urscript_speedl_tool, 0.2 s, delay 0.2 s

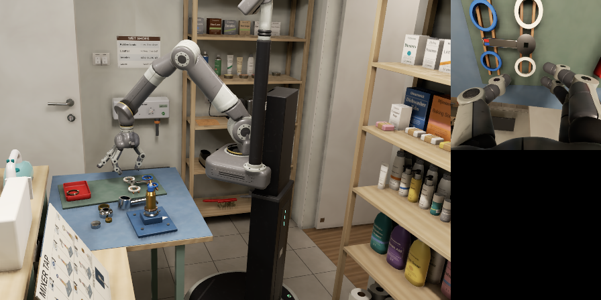R -421 755 1866, 0 100 0, -91 0 -41, 61, tips 0 -43 176, 30 42 178, 0 41 178, -30 123 159. Base. Camera 834, 2 33 94, 100 -5 0

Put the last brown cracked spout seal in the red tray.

speedl(in_tool([0.000, 0.000, 0.000, 0.00, 0.00, 0.00]), a=5)
rq_move(154)
set_thumb([0.000, 0.000, 0.000])
set_index([0.000, 0.000, 0.000])
set_middle([0.000, 0.000, 0.000])
set_ring([0.000, 0.000, 0.000])
set_base([0.000, 0.000, 0.00])
